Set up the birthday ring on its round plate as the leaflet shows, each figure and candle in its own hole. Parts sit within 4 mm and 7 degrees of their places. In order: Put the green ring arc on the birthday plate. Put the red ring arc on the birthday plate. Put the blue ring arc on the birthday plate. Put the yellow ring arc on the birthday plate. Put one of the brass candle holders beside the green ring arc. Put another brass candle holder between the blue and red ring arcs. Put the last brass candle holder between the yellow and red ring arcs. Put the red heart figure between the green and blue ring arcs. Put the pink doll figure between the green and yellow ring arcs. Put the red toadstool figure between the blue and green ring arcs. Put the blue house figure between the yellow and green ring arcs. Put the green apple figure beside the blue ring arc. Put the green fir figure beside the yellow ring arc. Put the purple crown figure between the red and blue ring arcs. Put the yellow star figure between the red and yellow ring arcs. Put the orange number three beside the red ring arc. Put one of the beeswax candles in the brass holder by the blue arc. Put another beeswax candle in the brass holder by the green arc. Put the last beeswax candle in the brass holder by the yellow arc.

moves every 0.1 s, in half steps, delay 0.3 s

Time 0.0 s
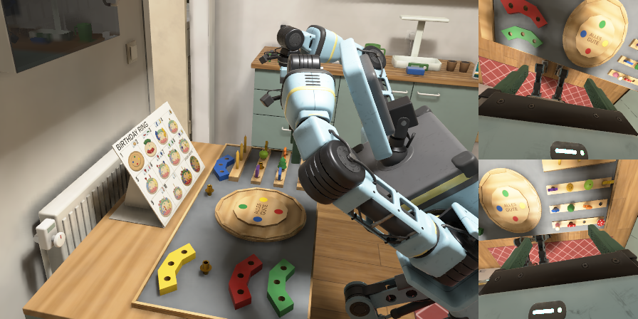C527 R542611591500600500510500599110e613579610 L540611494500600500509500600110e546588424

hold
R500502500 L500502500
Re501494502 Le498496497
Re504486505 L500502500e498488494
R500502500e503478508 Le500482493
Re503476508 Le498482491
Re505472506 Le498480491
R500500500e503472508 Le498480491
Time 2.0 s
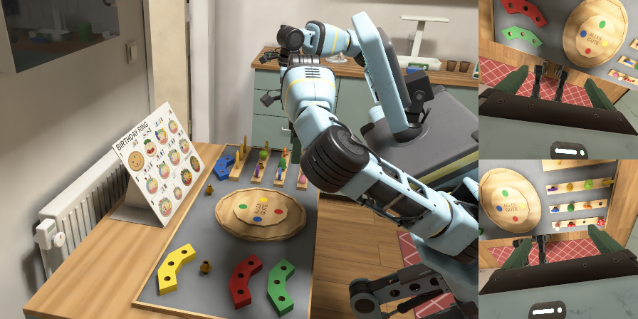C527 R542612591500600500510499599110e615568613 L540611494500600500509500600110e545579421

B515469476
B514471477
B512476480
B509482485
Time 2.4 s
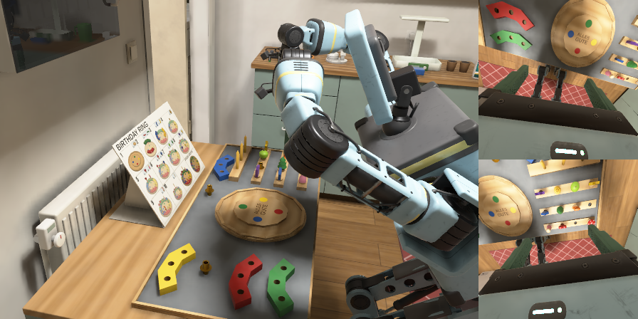C527 R544612607500600501516499599110e619568624 L536611510500600500515500599110e538579436

B505490491
hold
hold
L500500497
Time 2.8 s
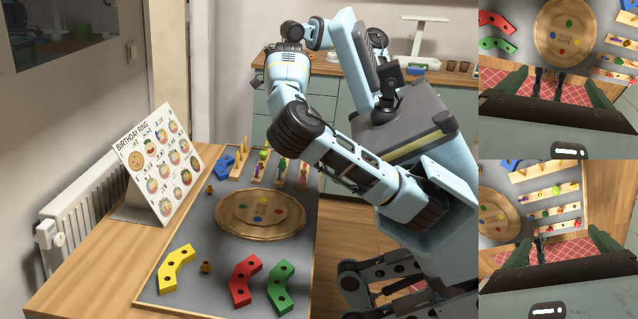C527 R548612625500600500521500598110e623568637 L534611529500600500521500598110e531579455

hold
hold
hold
hold
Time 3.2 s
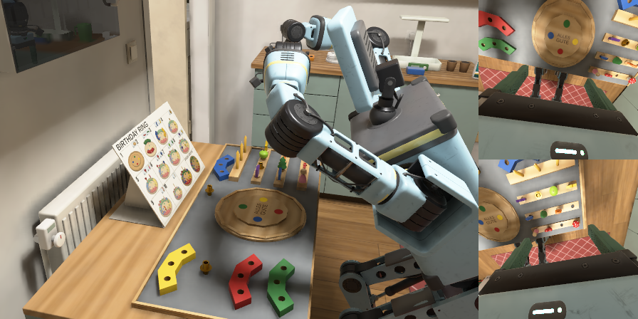C527 R548611625500600501522499598110e623568638 L534611529500600500521500598110e531579456

hold
R501500502
R501500504498504501500
R503498508498508504500
R505498514496510505500
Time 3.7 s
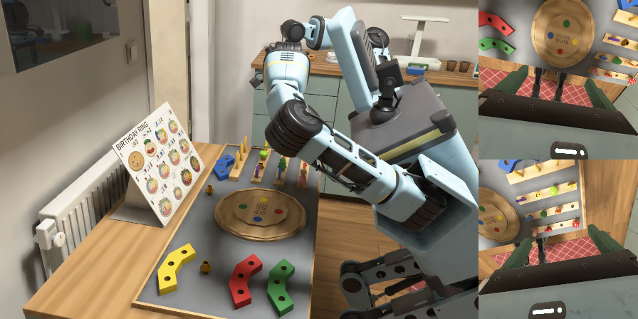C527 R548611626500600500522499598110e623568638 L534611529500600500521500598110e531579456

R508498517495512506500e520508507
R508498521493516508500e526508508
R511500524493520510500e530512510
R512502526491522512500e534518512
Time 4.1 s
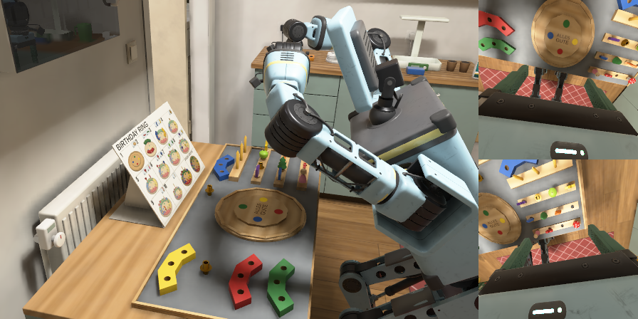C527 R549611628497600498528502596110e625569639 L534611530500600500521500598110e531579456

R511502529488524511500e535524514
R511502529487528512500e535528517
R511506529485530514500e538532517
R510510530482530513500e539536519
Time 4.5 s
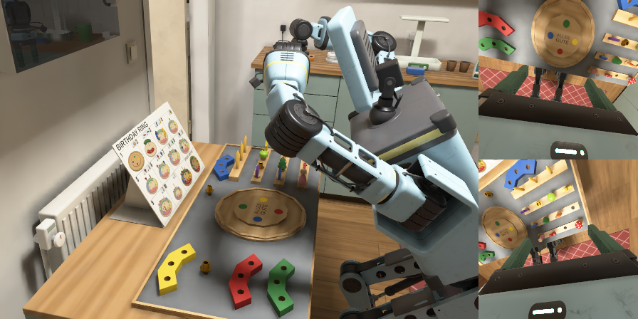C527 R551611633489599493542511590110e632572641 L534611530500600500521500598110e531579456

R509512528481530514500e536542518
R505514526478530514500e534548519
R501518522475530513500e530556520
R495520516472530513500e524556519
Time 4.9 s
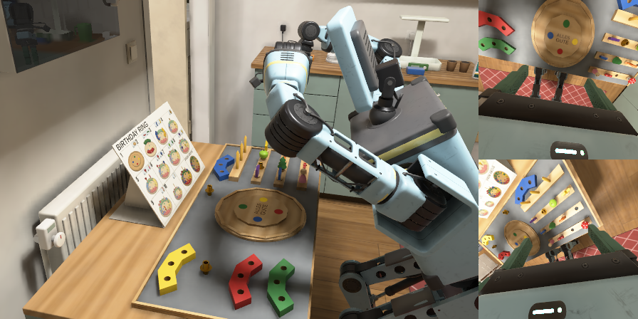C527 R554613640477596485559527577110e640579645 L534611530500600500521500598110e531579456

R490522510470528513500e516558518
R482522503468526511500
R476522495468526511500
R469520485466524511500e493570518
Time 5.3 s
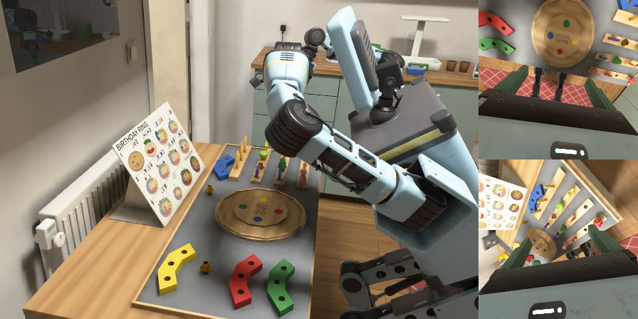C527 R553617644462589473570546555110e647591649 L534611530500600500521500598110e531579456

R462516479464520509500e485570516
R456516471465516506500e474564515
R453512463465512503500e467558512
R448510454466510501500e458554511
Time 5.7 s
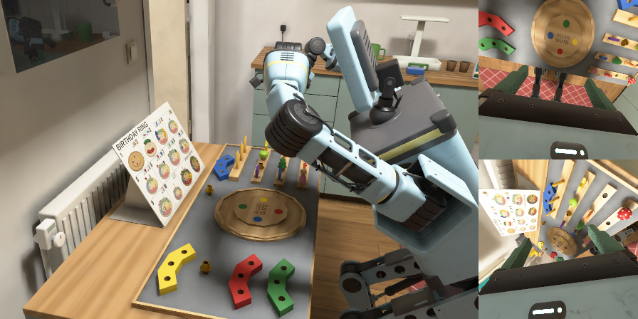C527 R548621642449576461573563527110e648605653 L534611530500600500521500598110e531579456

R449512448469508495500e452548509
R450516445474504492500e442536506
R452520441479500485500e437530502
R456526441485500479500e434524499
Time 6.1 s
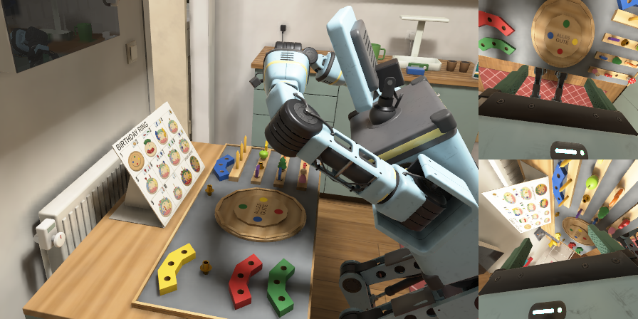C527 R537624634444564447574568503110e640618655 L534611530500600500521500598110e531579456

R462532441491498474500e429516495
R467536445500498470500e427508492
R471540447508498467500e424498489
R475538453512498466500e428490486
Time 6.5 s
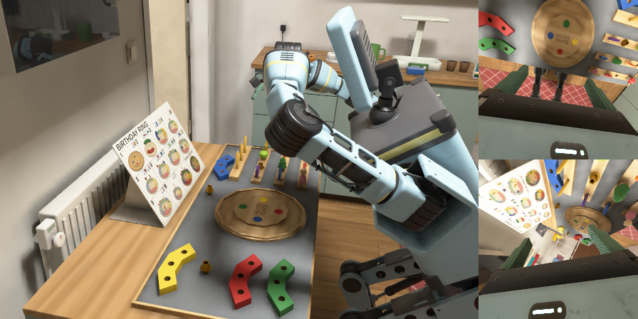C527 R527629621451562439582557493110e627625656 L534611530500600500521500598110e531579456

R479536461518500467500e434484484
R483532468522502469500e434476482
R485524474526504471500e440470480
R487518480528506474500e443470477
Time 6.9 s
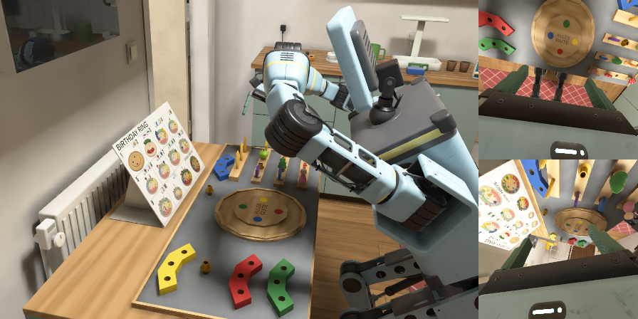C527 R521638610469576442593536497110e610625654 L534611530500600500521500598110e531579456

R488512487531506477500e451466477
R491508492530508480500e452464476
R493502498530510483500e461462477
R494498502528510487500
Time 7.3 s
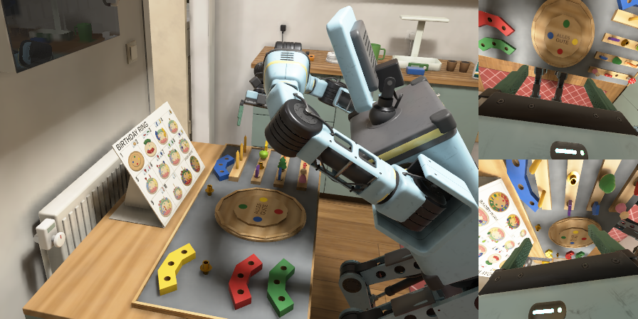C527 R518642605484589457598518499110e597619649 L534611530500600500521500598110e531579456

R495494504526510488500e469466478
R495494506524508489500
R495492506522508493500e482470483 Le500500500
R496492505519508496500e486472485
